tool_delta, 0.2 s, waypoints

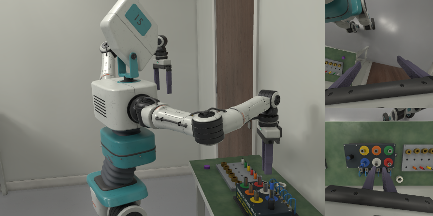R 351 503 1085, 0 100 0, 5 0 100, 22. L -12 309 1732, 0 100 0, -46 0 89, 128. Base. Camera 652, -1 23 97, 100 5 0

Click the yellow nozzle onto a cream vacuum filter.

R502554513500500500500 L500500500 B500500500
